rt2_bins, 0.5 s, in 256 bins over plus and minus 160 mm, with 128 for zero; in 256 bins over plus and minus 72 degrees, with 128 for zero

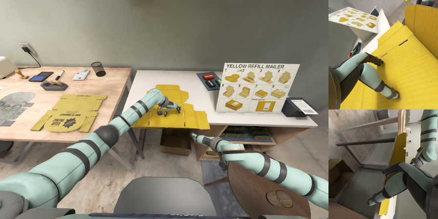R 373 -193 7, 58 -19 -79, 34 94 3, 77, tips 13 -5 105, 18 84 105, 3 84 105. L 537 -38 13, 2 -2 -100, -34 94 -3, 81, tips 13 9 103, 18 -88 105, 3 -90 105. Base. Head 1 47. Camera 99 3 575, 64 2 -77, 2 -100 0

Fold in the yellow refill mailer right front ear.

0 174 137 143 140 149 125 12 128 128 128 128 128 128 128 128 128 128 128 128 128 128 128 0 128 128 128 128 128 128 129 128 127 128 128 128 128 128
